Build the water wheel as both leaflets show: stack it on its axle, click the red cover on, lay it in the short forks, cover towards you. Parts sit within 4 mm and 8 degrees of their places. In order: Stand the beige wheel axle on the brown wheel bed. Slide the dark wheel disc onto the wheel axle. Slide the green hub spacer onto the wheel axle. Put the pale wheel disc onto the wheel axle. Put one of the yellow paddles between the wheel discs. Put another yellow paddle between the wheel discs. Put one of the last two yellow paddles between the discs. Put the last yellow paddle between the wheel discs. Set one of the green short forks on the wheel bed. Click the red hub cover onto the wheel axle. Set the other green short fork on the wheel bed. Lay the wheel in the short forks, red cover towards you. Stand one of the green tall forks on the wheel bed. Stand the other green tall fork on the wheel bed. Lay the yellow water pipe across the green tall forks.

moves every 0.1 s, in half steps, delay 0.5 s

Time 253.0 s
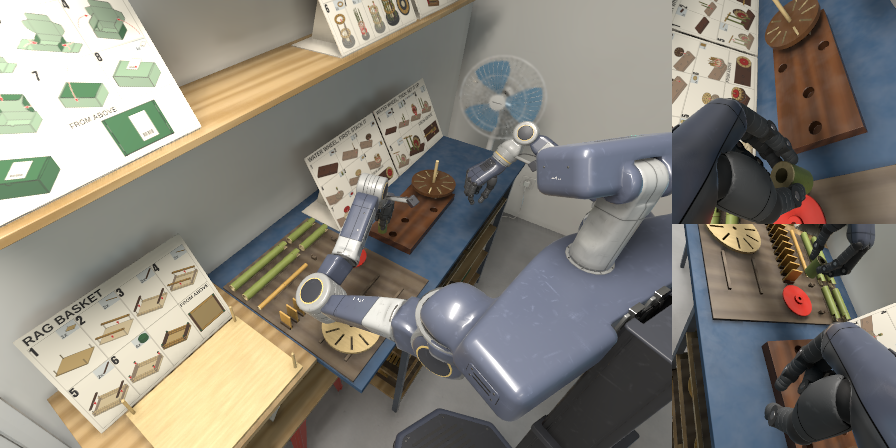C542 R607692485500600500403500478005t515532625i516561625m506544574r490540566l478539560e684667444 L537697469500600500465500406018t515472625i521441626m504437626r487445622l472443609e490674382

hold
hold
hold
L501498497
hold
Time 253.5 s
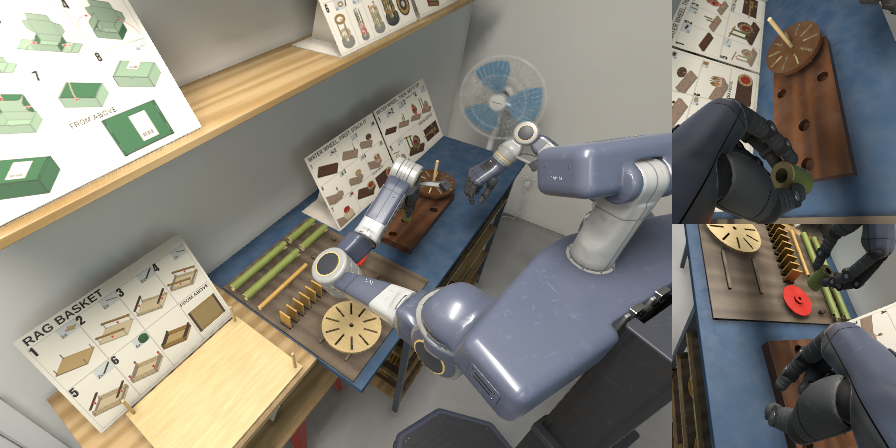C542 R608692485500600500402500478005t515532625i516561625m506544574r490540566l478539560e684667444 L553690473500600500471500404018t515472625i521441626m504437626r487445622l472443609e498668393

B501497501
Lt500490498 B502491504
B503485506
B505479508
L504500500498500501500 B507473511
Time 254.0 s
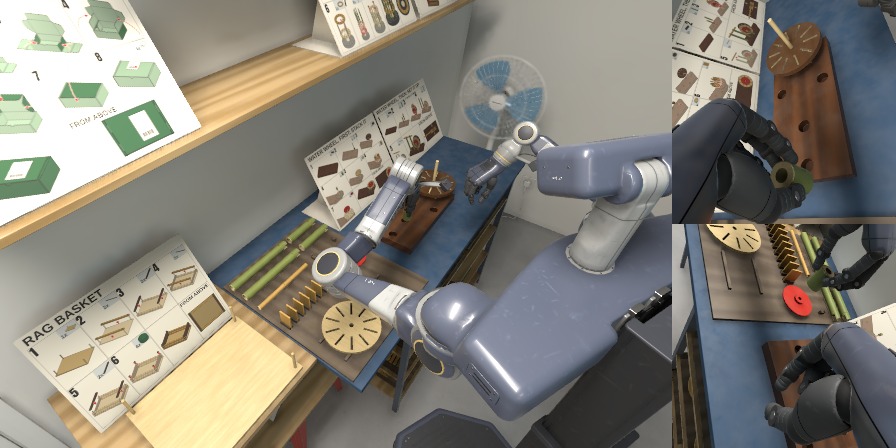C542 R607692485500600500403500478005t515532625i516561625m506544574r490540566l478539560e684667444 L553690473500600501470500404018t515472625i521441626m504437626r487445622l472443609e498668393

B508467513
B509462515
B510458517
B511454519
B512450521
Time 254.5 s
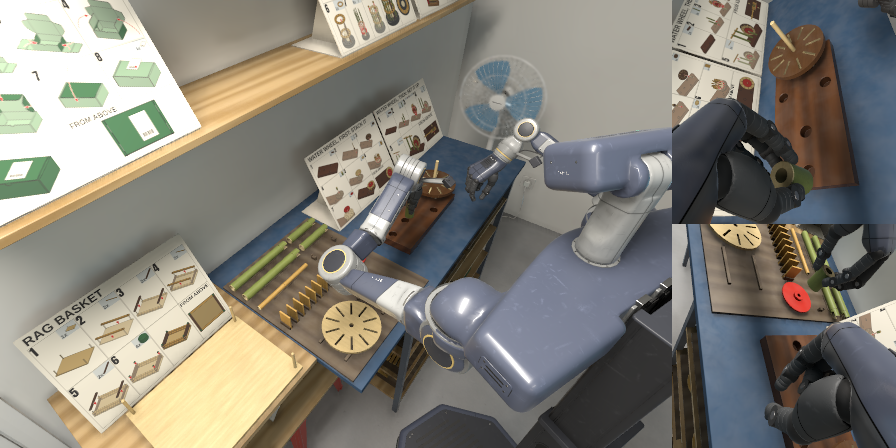C542 R610692490500600500403500476005t515532625i516561625m506544574r490540566l478539560e687667450 L556690477500600501473501404018t514472625i521441626m504437626r487445622l472443609e502668395

B514446522
B515443523
B515440524
B515438525
B516437526
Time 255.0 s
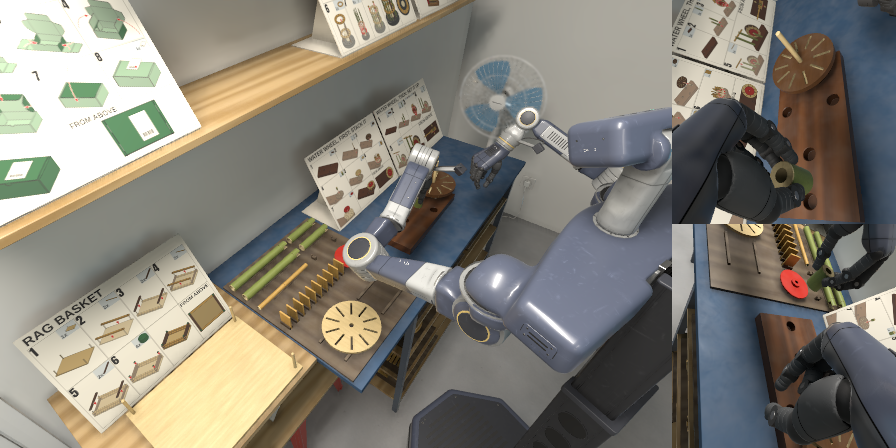C542 R618692506500600500405500469005t515532625i516561625m506544574r490540566l478539560e697667470 L565690490500600500479500402018t514472625i521441626m504437626r487445622l472443609e516668404

B516437526
B516437526
B516437526
B516438525
B515439524
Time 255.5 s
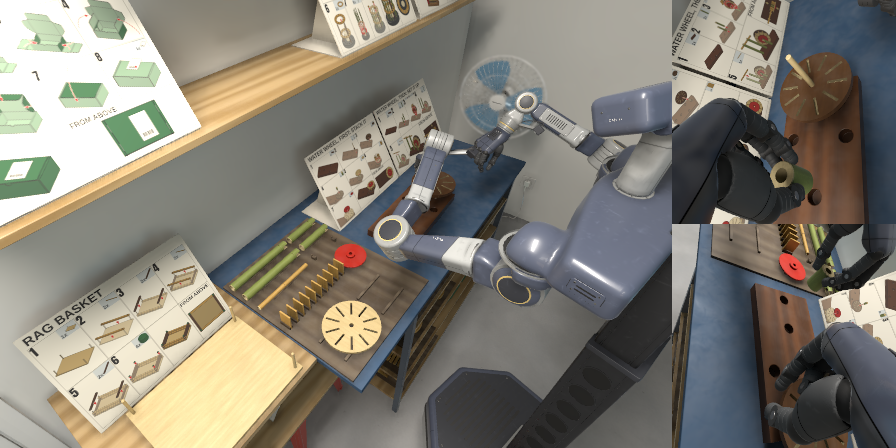C542 R628692531500600500408500461005t515532625i516561625m506544574r490540566l478539560e710667501 L577690510500600500488500401018t514472625i521441626m504437626r487445622l472443609e535668419

B514441524
B514444523
B513448521
B512452519
B511456518
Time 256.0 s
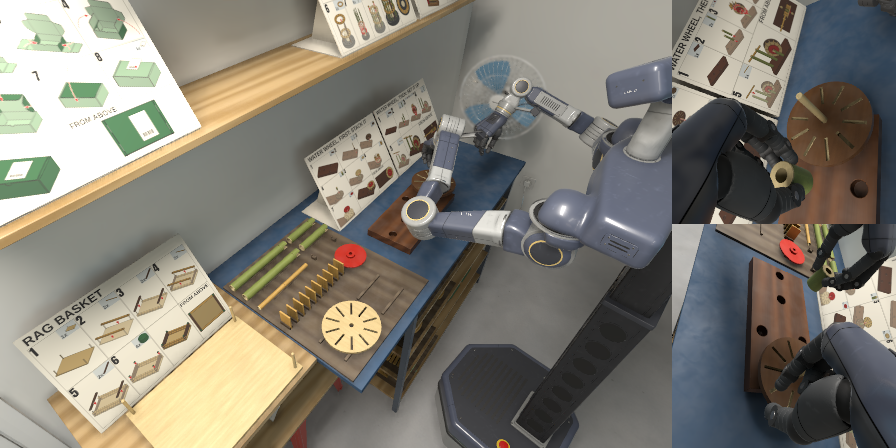C542 R635692558500600500413500452005t515532625i516561625m506544574r490540566l478539560e720667537 L587690531500600500498500400018t514472625i521441626m504437626r487445622l472443609e554668437

B510461516
Lt502490497i499505499 B508466514
B507471512
B505476510
B504482507
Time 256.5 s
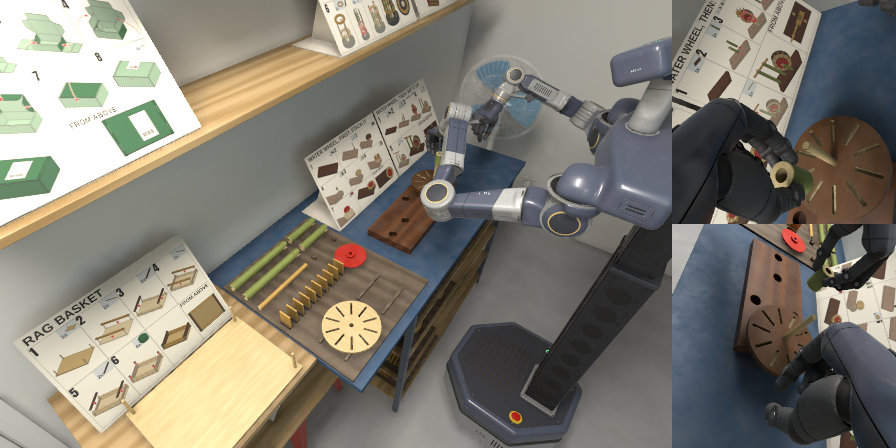C542 R640693581500600500417500444005t515532625i516561625m506544574r490540566l478539560e726667568 L593690551500600500507500400018t514472625i521441626m504437626r487445622l472443609e569668454

B503489504
B501495502
hold
Lt500491498m501504498
hold
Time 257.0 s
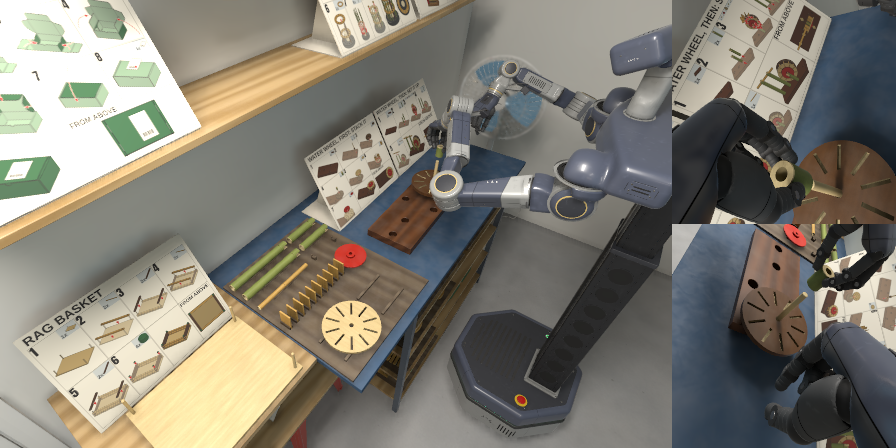C542 R641693594500600500420500440005t515532625i516561625m506544574r490540566l478539560e728667586 L596690561500600500511500401018t516471624i521440626m504437626r487445622l472443609e577668465

hold
L499508498503500496500
L495518494506500495500
L493520490506500495500
L495518489506500493500
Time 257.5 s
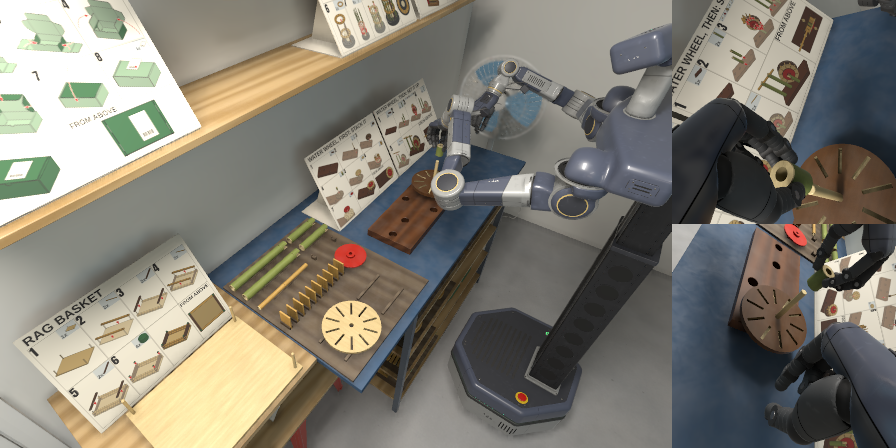C542 R641692595500600500420500440005t515532625i516561625m506544574r490540566l478539560e728667590 L597690562500600500512500401018t515471624i521440626m504437626r487445622l472443609e579668467

L499510494
hold
hold
hold
R500498496
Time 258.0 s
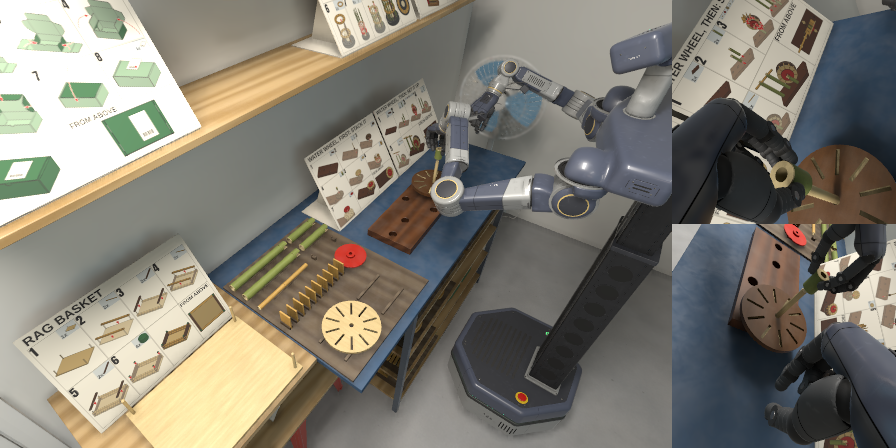C542 R641692595500600500420500440005t515532625i516561625m506544574r490540566l478539560e728667589 L596694562504600503512503401018t515472624i521440626m504437625r487445622l472443609e579672464

hold
L497500495
L497500495
hold
hold
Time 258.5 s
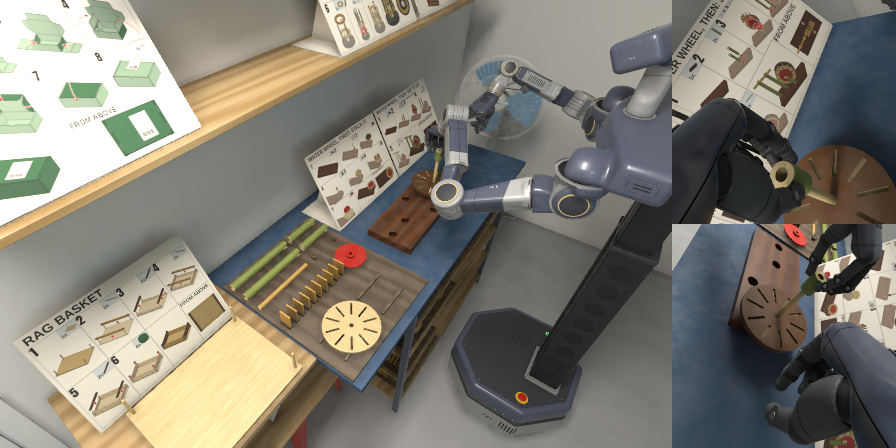C542 R641692596500600500420500440005t515532625i516561625m506544574r490540566l478539560e728667589 L596695562505600504512504401018t515472624i521440626m504437625r487445622l472443609e579674463

L500506496
L500512496
L501512497
L501510497
hold
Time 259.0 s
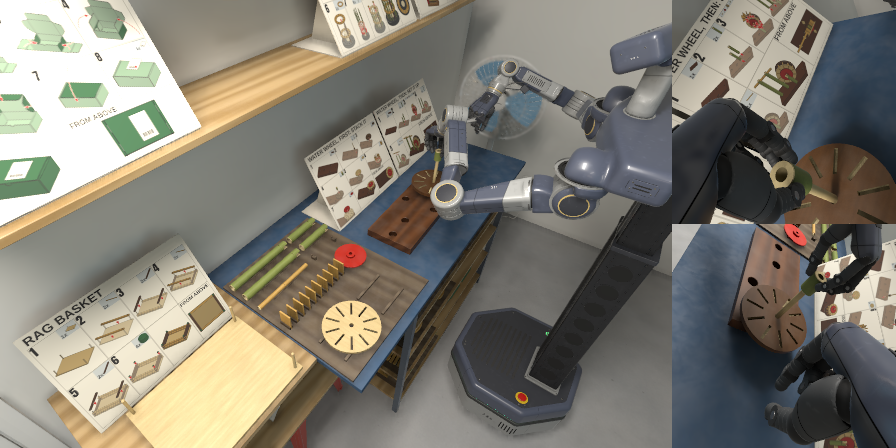C542 R641692595500600500420500440005t515532625i516561625m506544574r490540566l478539560e728667589 L595695561505600504512504401018t515472624i521440626m504437625r487445622l472443609e579674462

L501500497500500500500
hold
hold
hold
hold
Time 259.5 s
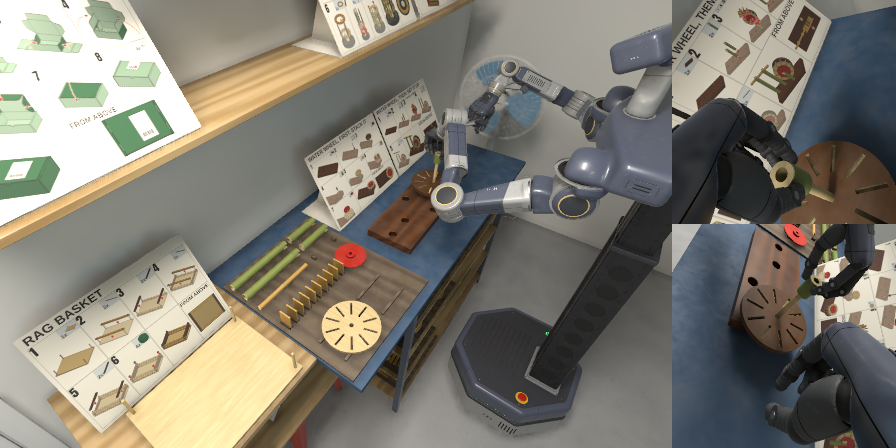C542 R641692595500600500420500440005t515532625i516561625m506544574r490540566l478539560e728667589 L595698561505600504512503401018t515472624i521440626m504437625r487445622l472443609e579676462

L500510496
L500524496
L501542497
L501558497e508526489
L501564497e509528487
L500562496t499491498i500506498m500503499e510530489
L500550496
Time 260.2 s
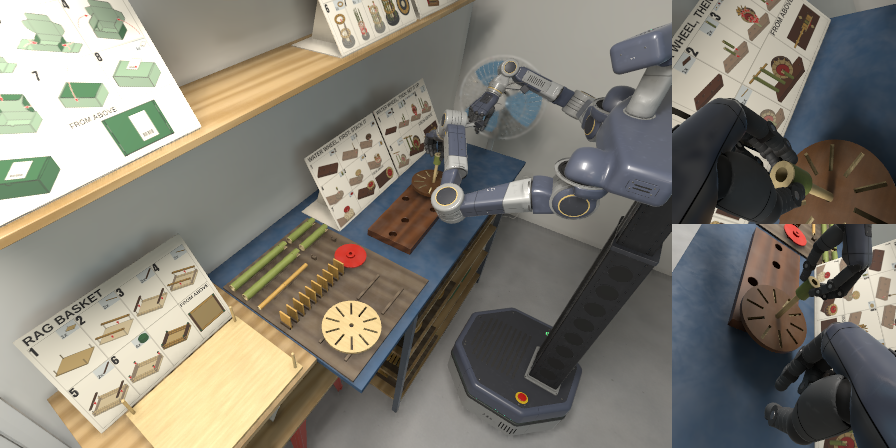C542 R641692595500600500420500440005t515532625i516561625m506544574r490540566l478539560e728667589 L595700561505600504512503401018t515472624i521440626m504437625r487445622l472443609e579676462

L498534496
L501522497
L501514497
L501506497
hold
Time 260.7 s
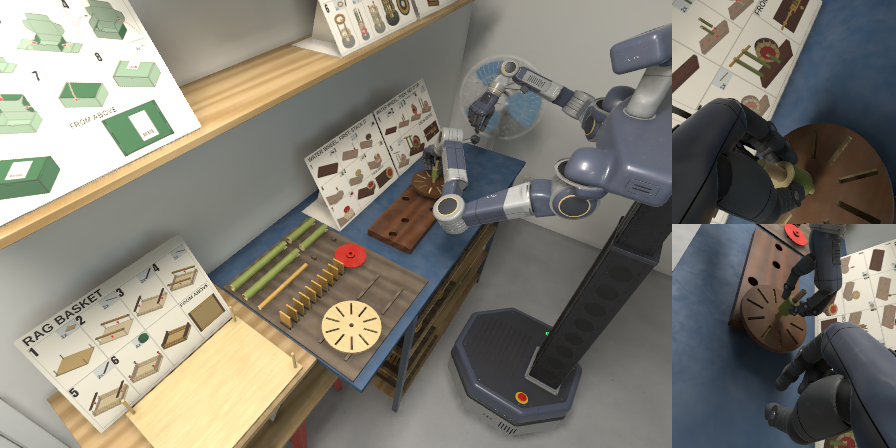C542 R641693595500600500420500440005t515532625i516561625m506544574r490540566l478539560e728667589 L596716561505600504512503401018t514472624i521440626m504436625r487445622l472443609e582684458

Lt502491498
hold
hold
hold
hold
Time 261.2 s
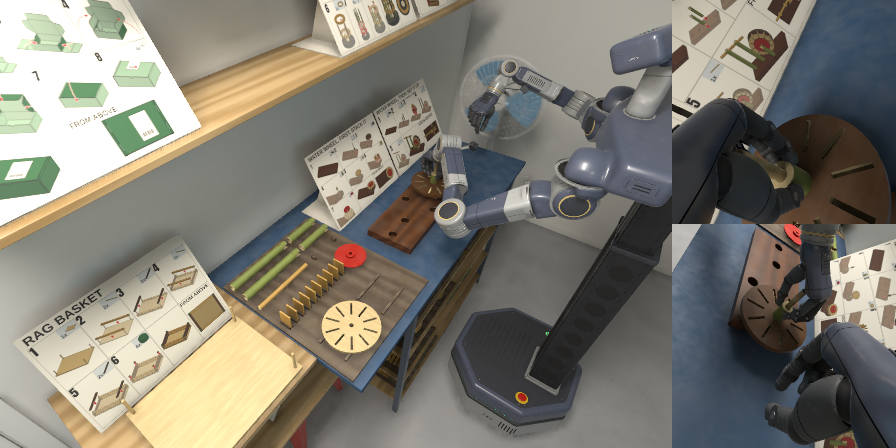C542 R641692595500600500420500440005t515532625i516561625m506544574r490540566l478539560e728667590 L595720561505600504512503401018t514472624i521441626m504436625r487445622l472443609e583687457

L502500499
hold
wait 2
Lt501495499i500503499m500502499
Lt499500500i500500501m500501500
Lt500502500i500498500m500498500r500498500l500498500
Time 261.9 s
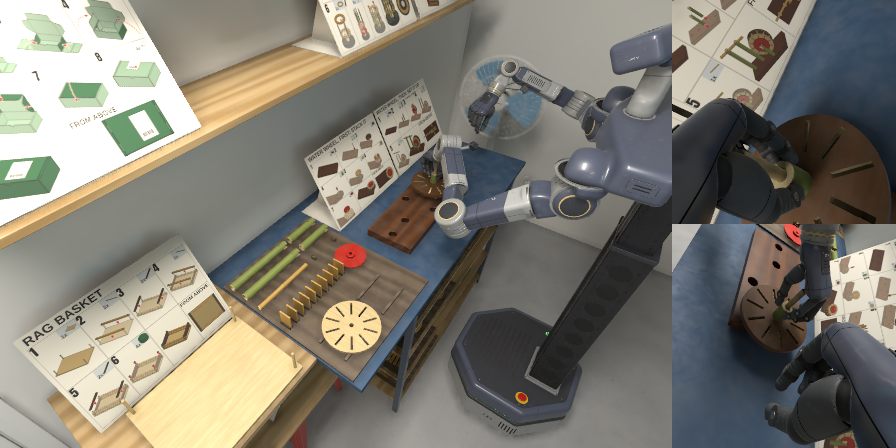C542 R641692595500600500420500440005t515532625i516561625m506544574r490540566l478539560e728667590 L596721561505600504512503401018t514472624i521441626m504436625r487445622l472443609e583687458

Lt500503500i500497500m500497500r500497500l500497500
Lt500504500i500496499m500496500r500495500l500495500
Lt500507500i500489500m500492500r500490500l501491500
Lt501509500i500486500m500490500r500485500l500482500
Lt501506500
Li500495499r500489500l500490500
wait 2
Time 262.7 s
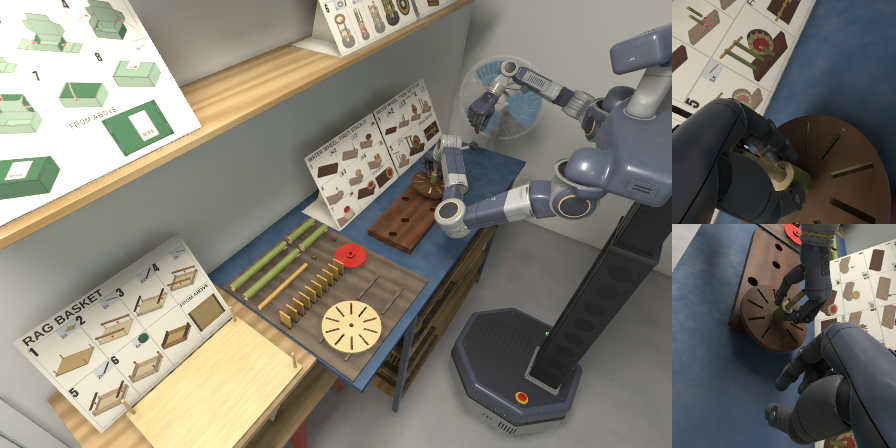C542 R641692595500600500420500440005t515532625i516561625m506544574r490540566l478539560e728667590 L596721562505600504512503401025t514475625i521437626m504433625r487442622l472440609e583687458

Lt500499500
R496498491500502500500t500492500i499509500 L500490496t500507500i500492500m500493500r500492500l500492500
R491498482498504501500t500484500i499517500 L500478496t500515500i500484500m500484500r500484500l501489499
R480500463496510500500t501477500i500524500 L501456497t500523500i500477500m500478500r500478500l500481495
R466500443496518500500t500474500i500526500 L501428497t500522499i500478499m500478500r500479500l500482493
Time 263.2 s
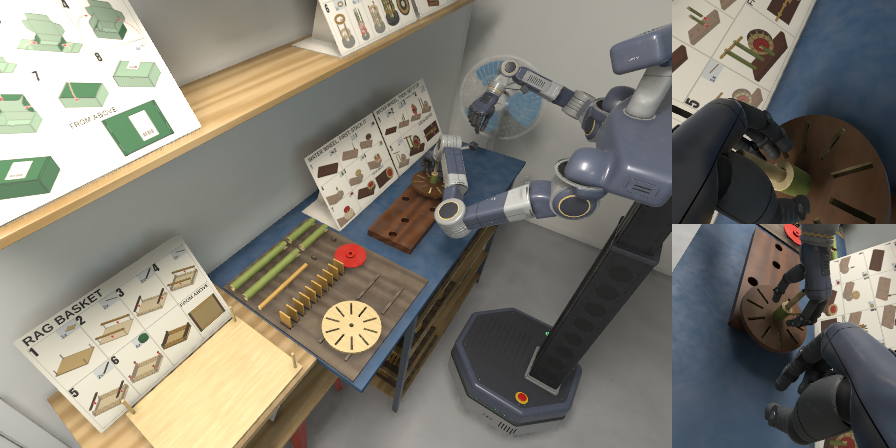C542 R641692595500600500420500440005t515532625i516561625m506544574r490540566l478539560e728667589 L596721562505600504512503401044t515483625i521424625m504423625r487424622l472422610e583687458

R457500428494522501500t500473499i500524500e487504502 L496414486500498500500t500514498e481456507
R452500417491524500500t500479498i500520498e484502503 L485414465501494497500r500493499e476460487
R449500411489526501500e476504505 L473436440502490495500l500498499
R446500410489528501500e469502506 L464470415503484492500
R446500410489528501500e466498507 L457490401504482489500
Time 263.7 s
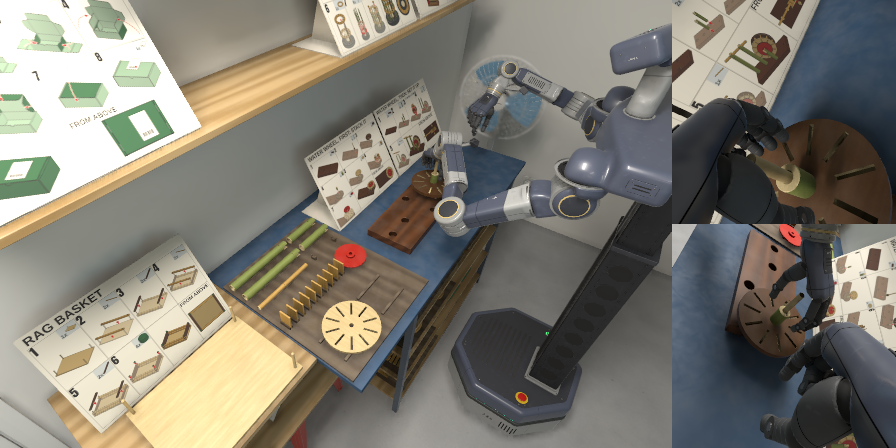C542 R639692591500600498418499443028t515517625i515577625m506544574r490540566l478539560e728668589 L596716561505600504512503401075t515498625i521408626m504408626r487407622l473408608e582685458

R448500410489528501500e455494508 L456496397504482489500
R449500411491528500500e444490509 L456498399503482492500
R448500414492526502500e435488507 L457498401503482492500
R448502414490526502500e428488503 L457498401502480490500
R450502413489528501500 L456498399502480490500
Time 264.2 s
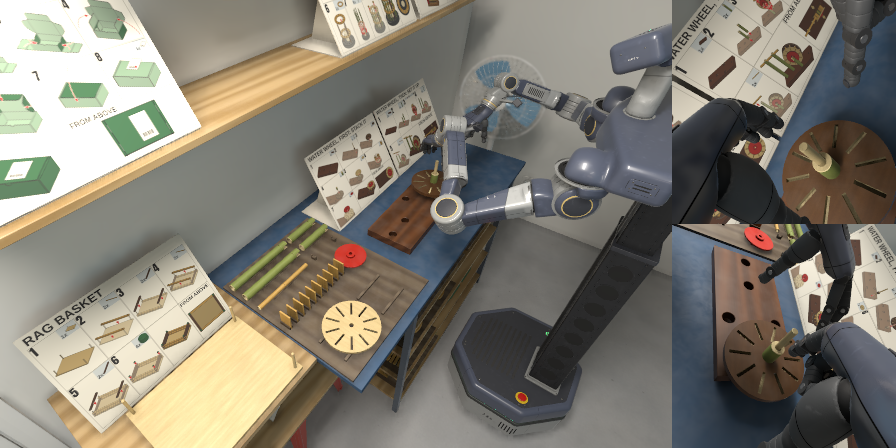C542 R625693569499599490407495465071t515489623i515605624m506544574r490540566l478539560e722669590 L590698549508599506520504402096t515512623i521394624m504394626r487393621l472396602e577680450

R450500413489528501500 L456496399503482492500
R450500413489528501500 L456498399503482492500
R450500413489528501500 L457498401503482492500e542518436
R450502413490528502500 L458496403502482490500e541512441
R451502415490528502500 L457496401502482490500e540512450
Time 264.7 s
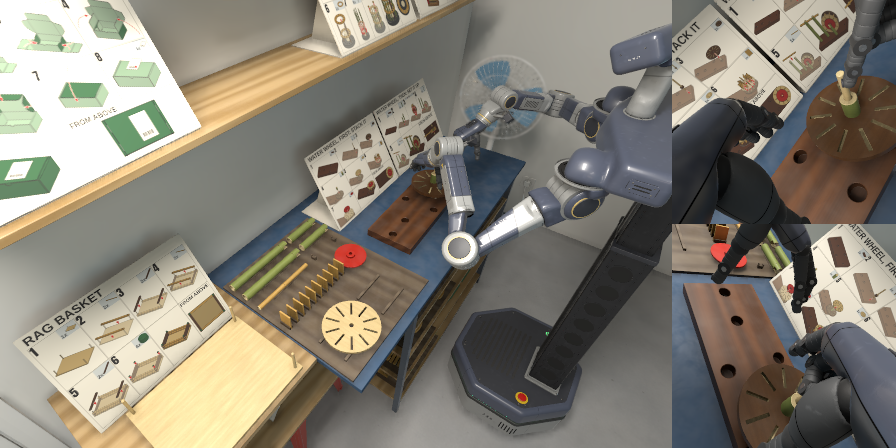C542 R610694544495598482401493490072t515488623i515606624m506544574r490540566l478539560e706666592 L578697522515598512538506408096t515512623i521394624m504394626r487393621l472396602e582689424

R453502414489528501500 L457496401503482492500e541512456
R451502415489528501500 L460496402503482492500e538506460
R450500413489528501500 L460496402503482492500e534502464
R453500414489528501500 L458496403503482492500e527500469
R453500414490526502500 L460498402502482490500e522496472
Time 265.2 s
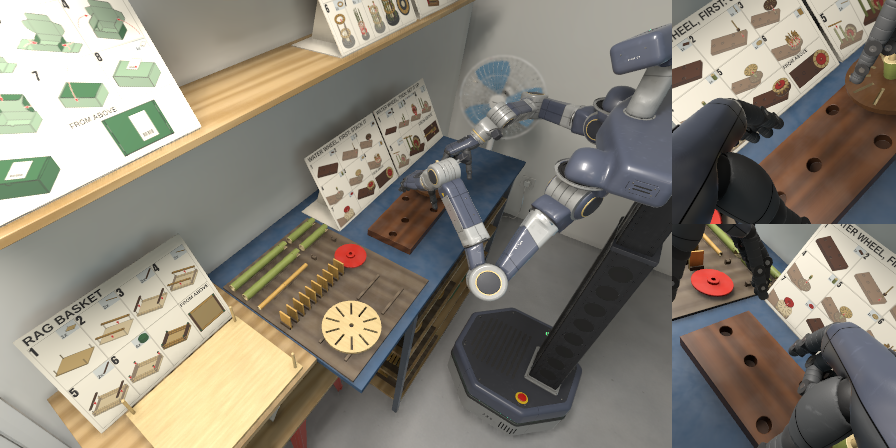C542 R595694519489596474402493517072t515488623i515606624m506544574r490540566l478539560e679664586 L566696494520596519555505416096t515512623i521394624m504394626r487393621l472396602e594695405

R452502419492526502500 L462496405503482492500e518492474
R458500425492524502500 L463496413503482492500e514488478
R467498440492518502500 L471496430502486495500e507488483
R479500461496512500500 L482496453501490497500
R491500482498508501500 L493496477
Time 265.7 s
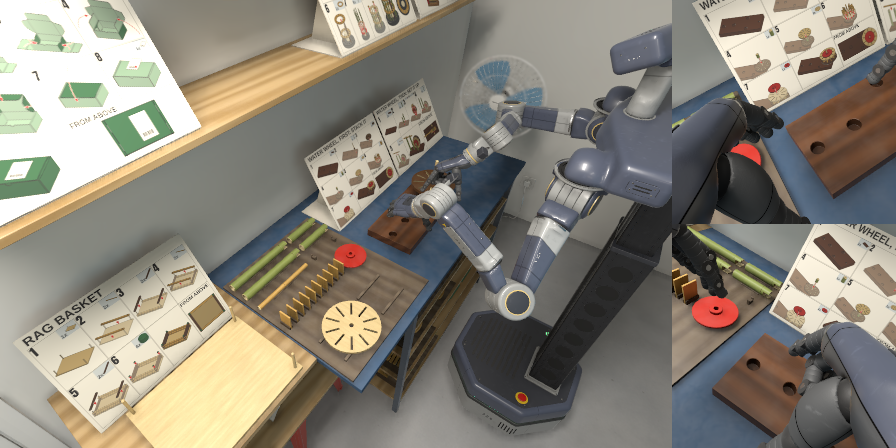C542 R581694495481593469410496543072t515488623i515606624m506544574r490540566l478539560e653664567 L554695466524593527569503428096t515512623i521394624m504394626r487393621l472396602e605698394

R500498496 L499498494499498498500
hold
hold
L504498498
L504498498
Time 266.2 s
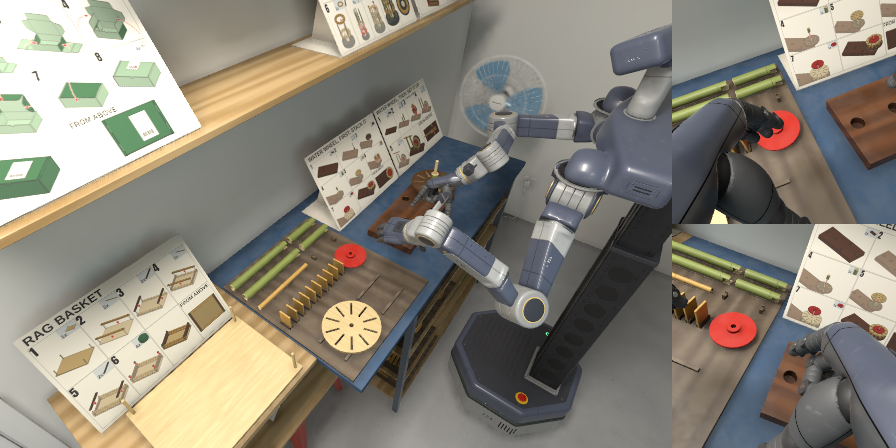C542 R570695476475591467420500560072t515488623i515606624m506544574r490540566l478539560e640663546 L545695445525591533579501439096t515512623i521394624m504394626r487393621l472396602e609696388

hold
R505498502 L506498504
hold
hold
hold
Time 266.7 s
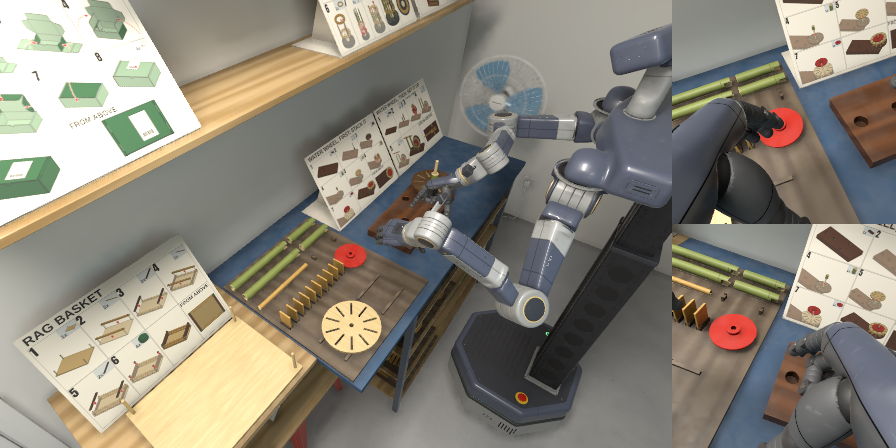C542 R569695475474591467421500561072t515488623i515606624m506544574r490540566l478539560e640663545 L545695444526591533579500439096t515512623i521394624m504394626r487393621l472396602e609695388

hold
Lm500501500
Li498500500m500517499r500509502l500501501
Li496500500m501545486r500533497l501520507
Li495500500m502556461r502559474l505552498
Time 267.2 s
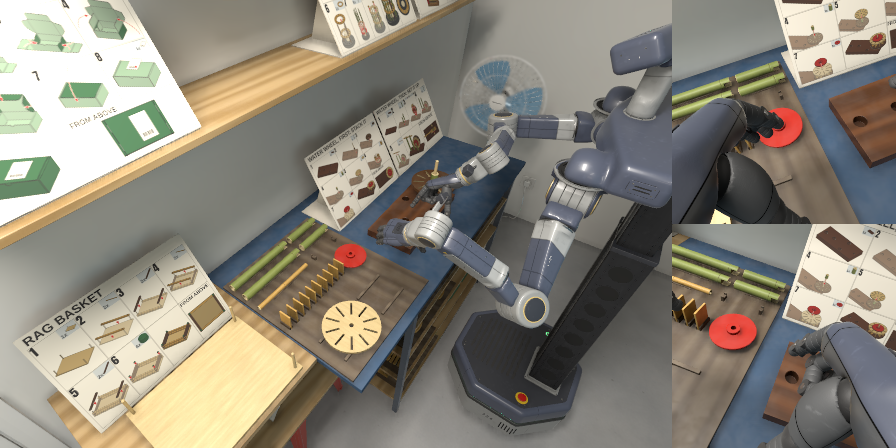C542 R569695476474591467421500561072t515488623i515606624m506544574r490540566l478539560e640663545 L545695444526591533579500439096t515512623i521394624m504394626r487393621l472396602e609695388

Li496501500m502540454r503554449l507562471
Lm502516465r505529454l505540454
Lr502506474l503512463
Lr500500491l501500485
Lr500500495l501500495
Ll501499497 B500502500
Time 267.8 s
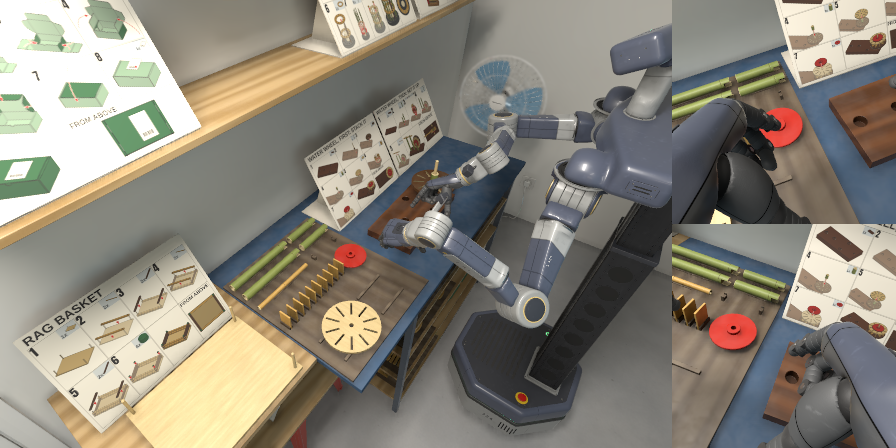C542 R569695476474591467421500561072t515488623i515606624m506544574r490540566l478539560e640663545 L545695444526591533579500439075t515512623i517395624m505449599r486445607l473436607e609695388

B501509500
B502518500
B503527500
B503535500
B504542500
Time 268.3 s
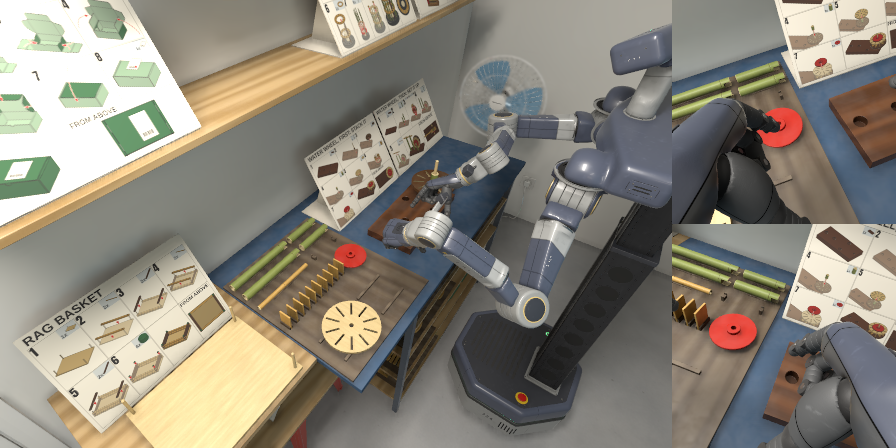C542 R569695476474591467421500561072t515488623i515606624m506544574r490540566l478539560e640663545 L545695444526591533579500439071t515512623i515395624m507456574r490460567l479462562e609695388

B504548500
B505552501
B505554501
B505555500
B505555500
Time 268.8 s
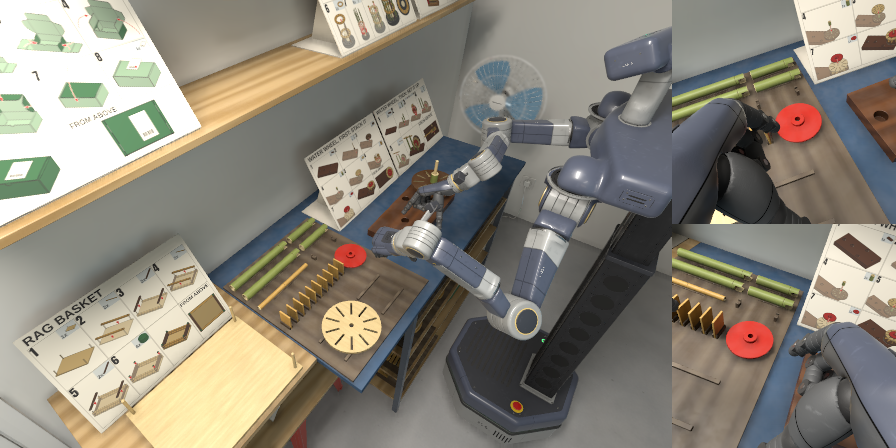C542 R560695466474591466421500561072t515488623i515606624m506544574r490540566l478539560e632663536 L535695434526591533579500439071t515512623i515395624m507456574r490460566l479461560e601695380

B506553500
B505549500
B504544500
B503538500
B503530500
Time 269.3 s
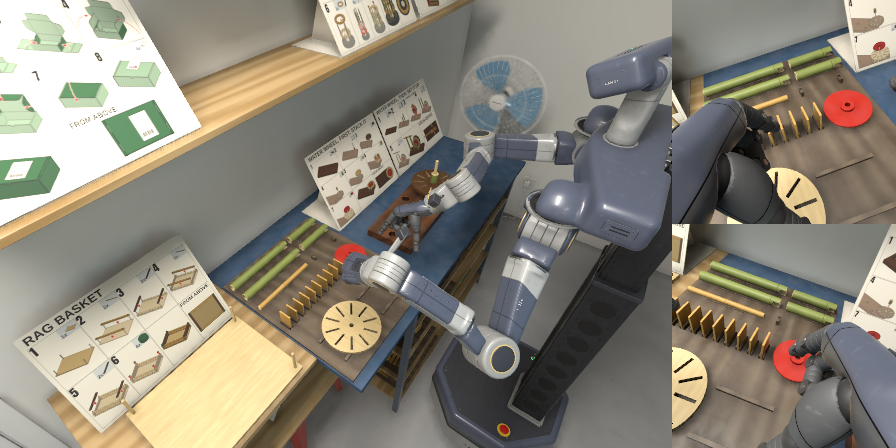C542 R539695443474591467421500561072t515488623i515606624m506544574r490540566l478539560e612663515 L515695412526591533580500439071t515512623i515395624m507456574r490460566l479461560e581695358

L505496502 B502521500
R506498504 B501512500
hold
hold
hold
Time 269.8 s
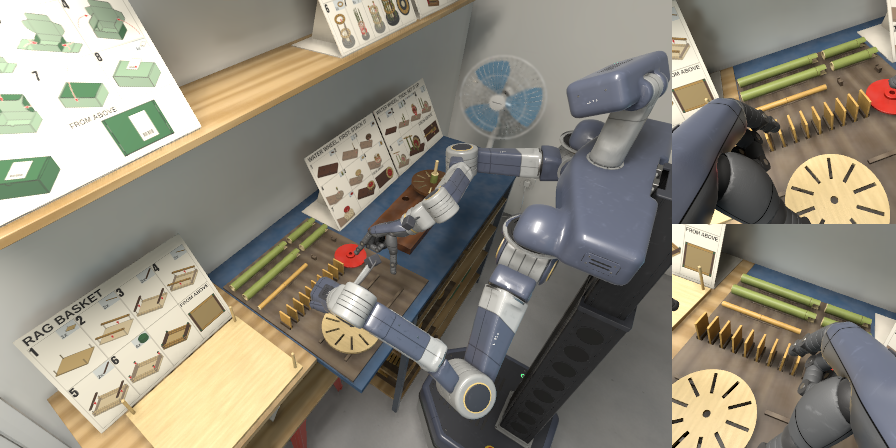C542 R522695425474591467421500561072t515488623i515606624m506544574r490540566l478539560e594663496 L498695393526591534579500439071t515512623i515395624m507456574r490460566l479461560e563695339

hold
hold
hold
hold
hold
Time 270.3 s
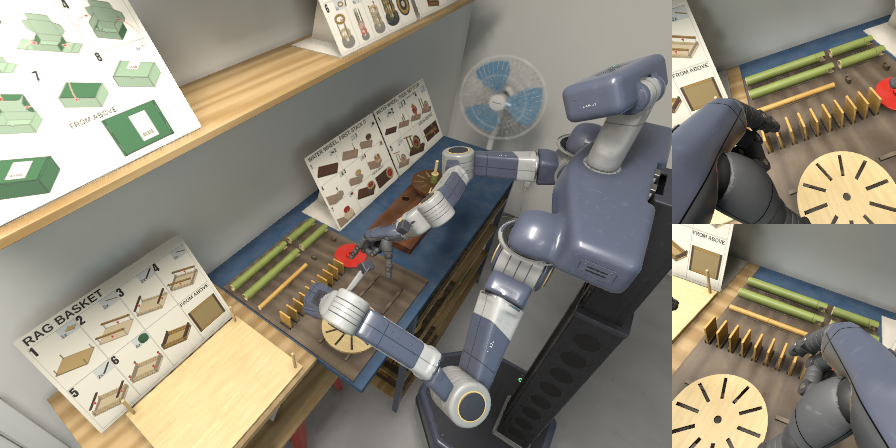C542 R520695423474591467421500561072t515488623i515606624m506544574r490540566l478539560e590663492 L495694391526591533579500439071t515512623i515395624m507456574r490460566l479461560e559695335

R505510502 L505510502
R503528501 L503528501
R502552499 L502552499
R502574499e508534498 L502574499
R500588500e510538498 L503590501
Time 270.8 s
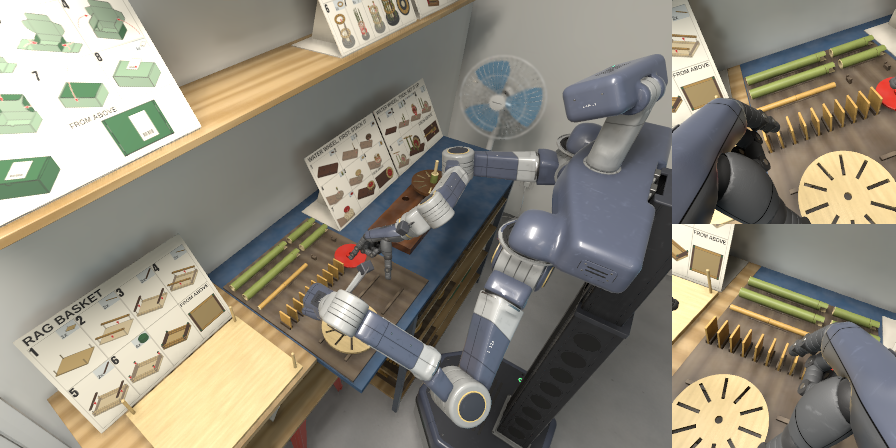C542 R519695422474591467421500561072t515488623i515606624m506544574r490540566l478539560e590663492 L495695390526591534580500439071t515512623i515395624m507456574r490460566l479461560e559695335

R500594500e513544494 L503596501
R502592499e514546491 L503592501
R502582499e512538492 L503580501
R502558499e508524494 L504558500
R504534500 L504534500
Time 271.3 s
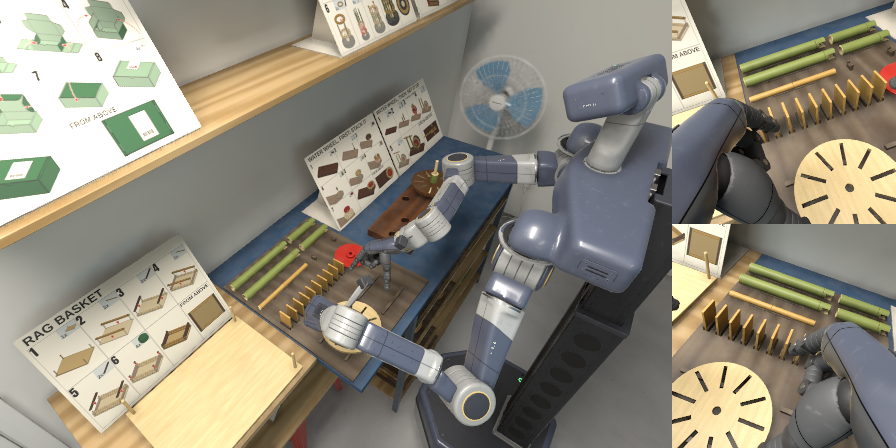C542 R519709422474591467421500561072t515488623i515606624m506544574r490540566l478539560e591669491 L495709390526590534579500439071t515512623i515395624m507456574r490460566l479461560e564701338

R504514500 L503514501499500503500
hold
R503498501
hold
hold
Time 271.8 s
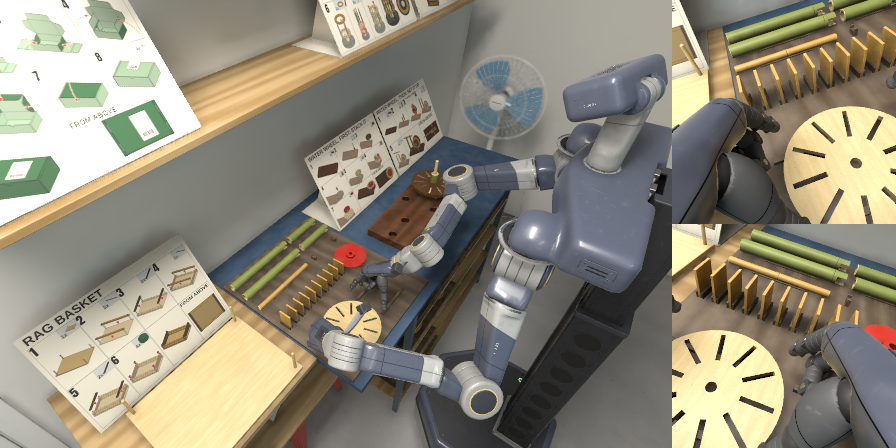C542 R518730422474591467421500561072t515488623i515606624m506544574r490540566l478539560e594679490 L495730391526590534579500439071t515512623i515395624m507456574r490460566l479461560e572710344

hold
hold
R501498502 L503498501
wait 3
R504508500 L503508501
R504520500 L503520501
R502530499 L503530501
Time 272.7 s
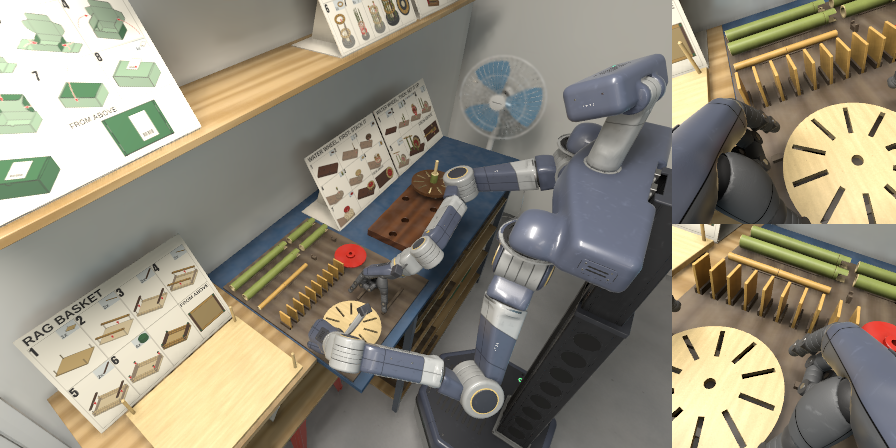C542 R519732422474591467421500561072t515488623i515606624m506544574r490540566l478539560e595680489 L495731391525591533579500439071t515512623i515395624m507456574r490460566l479461560e573711345

R502536499 L502534499502500499500
R502532499 L503532501
R502522499e500504496 L504524503
R500512496498500501500 L507512506
R497502493 L509502509
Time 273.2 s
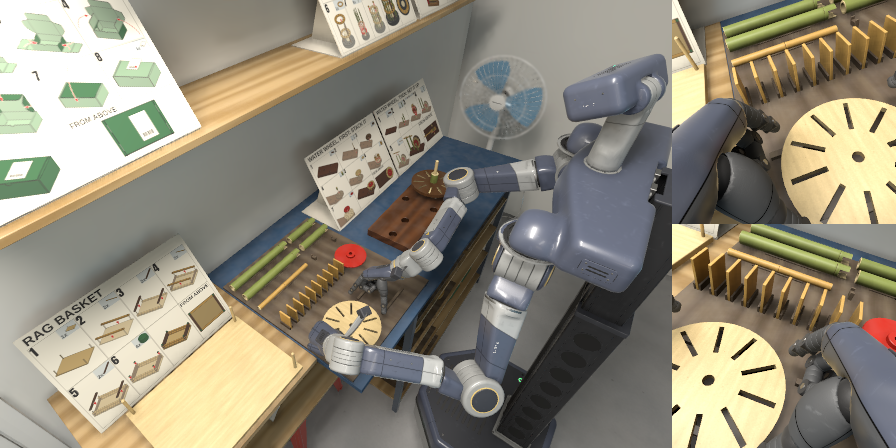C542 R518735422474591467421500561072t515488623i515606624m506544574r490540566l478539560e595681489 L495735391525591533579500439071t515512623i515395624m507456574r490460566l479461560e574712346

R496498491 L509498509e503498496
R497498493 L507498506
R497498495 L507498506t501500500
R499498494 L508498507
Li501500500
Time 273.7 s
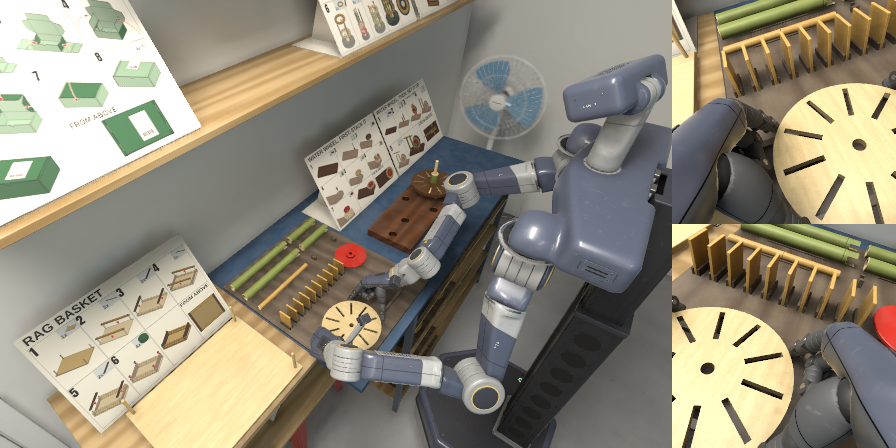C542 R518741421474590466421500561072t515488623i515606624m506544574r490540566l478539560e596684487 L495742392526590534579500439071t515512623i515395624m507456574r490460566l479461560e575714348

Rt503501501i502498501 Lt503499500
Rt504502501 Lt504499501
hold
Rt504503501 Lt504498501i502500500
Rt505503501i503498501 L506498504500502500500t504497501
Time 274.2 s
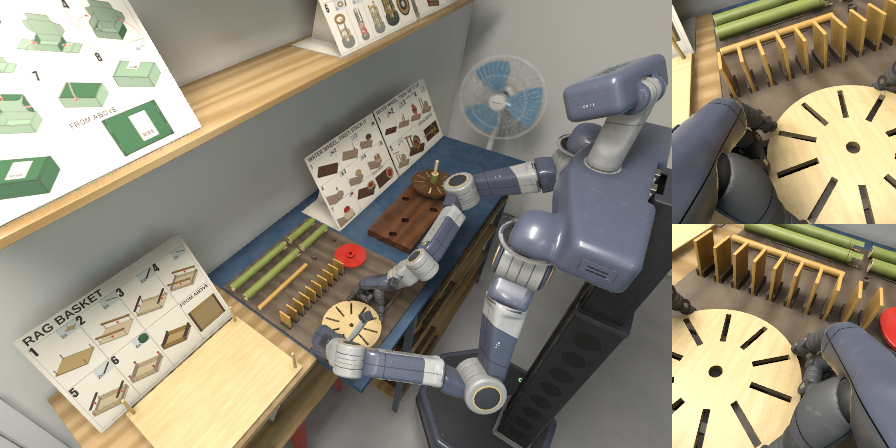C542 R517741420474590466421500561074t513487622i514607623m506544574r490540566l478539560e595684485 L496741393526591534580500440073t513513622i514394623m507456574r490460566l479461560e577714348

R501496497 L506496504
R501484497t505504502i503497501 L507486506t504497501i503500500
R504468498 L508470507t504496501
R507446506t505505502 L510448513
R510428517e496470529 L516430525500500500500t505496501
R523430540500498500500t505505502e506470550 L531430547t505496501
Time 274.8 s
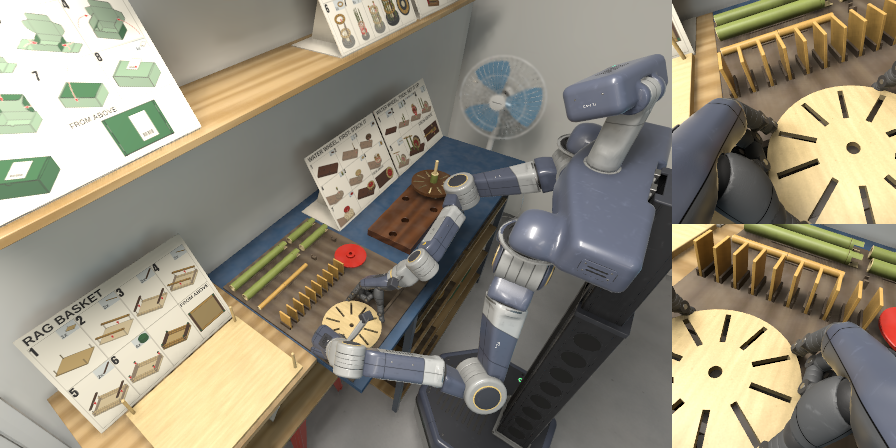C542 R517741420474590466421500561074t513486622i515606623m506544574r490540566l478539560e595684485 L496741393525591534580500439073t514514622i514395624m507456574r490460566l479461560e577714348

R535438559500496500500e522480569 L544440565502498499500
R543448572t506505502i502496502e537488578 L553450579t505496501i503500500
R546458578498496501500e547490580 L556458584499498498500
R547462580500494500500t506505502i502495502e553488579 L556462586499496498500
R547462580500494500500e557486573 L556462586
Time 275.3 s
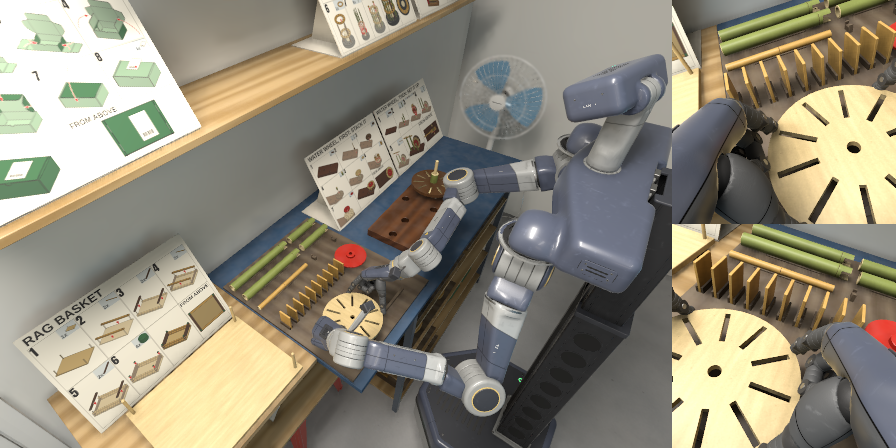C542 R518731422474590466421500561074t514486622i515607623m506544574r490540566l478539560e595680489 L497731395525591534580500440072t514513622i515395624m507456574r490460566l479461560e575713347

R547460580t506506502e565486571 L556462586502498499500
R549462579500496500500i502495501e571486566 L558462585502498499500
R549464579500494500500e576482561 L559462587502498499500t506497500i502501500
R547464580i502494502e579480555 L557464588502496499500
R547466580498496501500i502493502e588482549 L557466588502496499500
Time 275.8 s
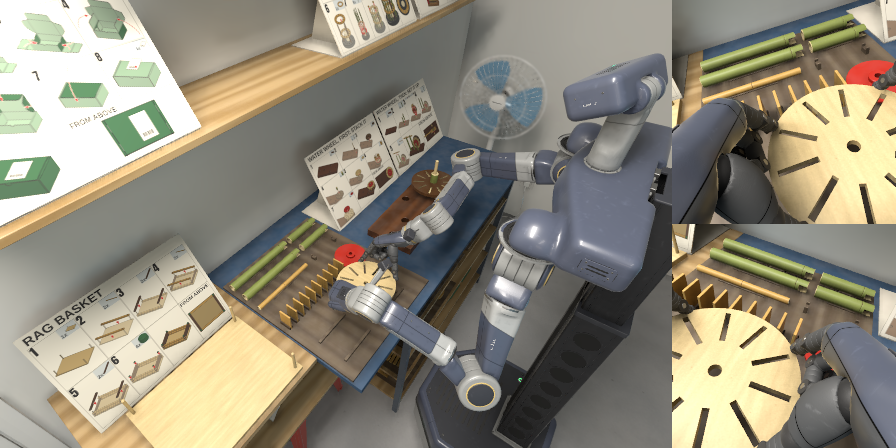C542 R529718442475591465419500558073t515487623i515607623m506544574r490540566l478539560e605676511 L509718414524591534582500442071t515512623i516394623m507456574r490460566l479461560e574714350

R548466581500494500500i502491503e594480544 L559468587i501502500
R549470581501494502500i502489503e596482534 L559472587502498499500
R549474581i502488503e600482528 L560474589502496499500i501501500
R549476581498496501500t505507503i502487504e600482519 L560476589502496499500t505497501
R549478581498494501500t505508503i502487504e597484509 L560480589502496499500t505497501i502500500
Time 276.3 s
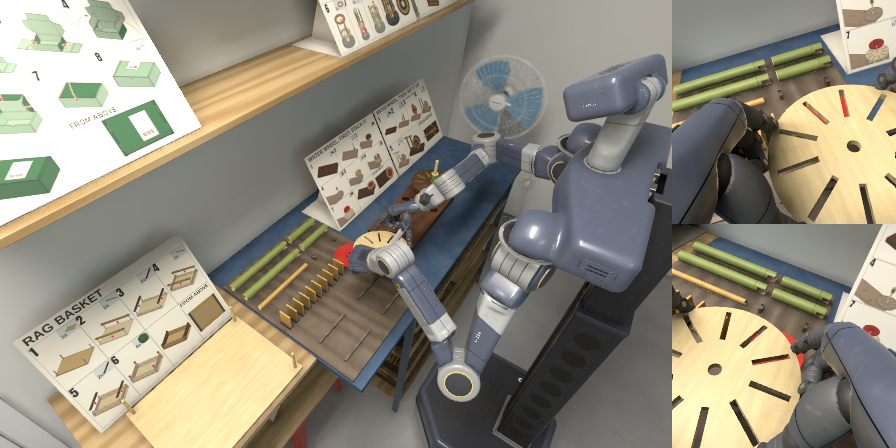C542 R541709466477591465417500556073t515487623i515607623m506544574r490540566l478539560e626672529 L522708437523591535584500445071t515511622i516394623m507456574r490460566l479461560e565713355

R549482581500494500500e594488502 L558482590502496499500t504497501
R549486581500494500500t505509503e586488495 L558484590503496501500
R549488581498494501500t505509503 L559488587501496502500i502499499
R549490581498494501500t505509503 L560490589502496499500i502498499
R549492581500494500500t505509503i503490502 L558492590502496499500i502498499e495466597
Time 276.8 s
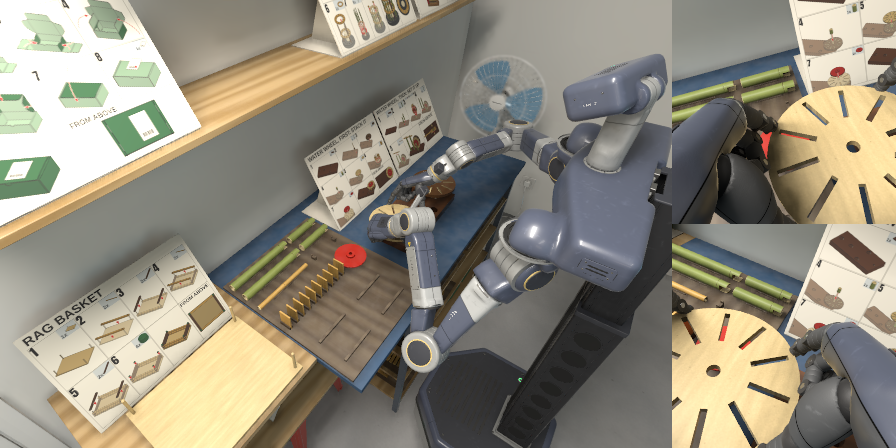C542 R554701490478591464415500553073t515486622i515603624m506544574r490540566l478539560e653667539 L536701460522591536585500448071t514512622i515394623m507456574r490460566l479461560e547707369

R549496579500494500500t505510503 L558494590503496501500i502498499e503464594
R549498579 L557496588503496501500e515468592
R549498579498494501500 L557496588502496499500i502497499e525470590
R547498580 L557496588502496499500e530468587
R547500580500494500500 L557498588503496501500e537468582
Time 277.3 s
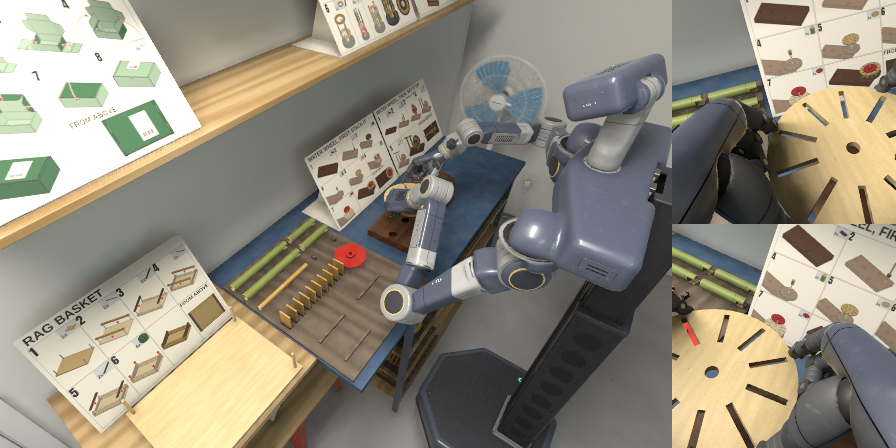C542 R567698515479590463413500549071t515487623i515601625m506544574r490540566l478539560e678665537 L551698485521591536587500452072t513512622i515394623m507456574r490460566l479461560e539699395

R548498577i503490503 L557496588504496500500i503498499e544468579
R548498577499494498500 L557496588504496498500e549466576
R548498577499494498500t504508502 L557496588502496499500i503499499e557462573
R546498578500494500500t504507502 L556494586503496501500e564460569
R543498572500494500500 L555494582504496500500e565460562
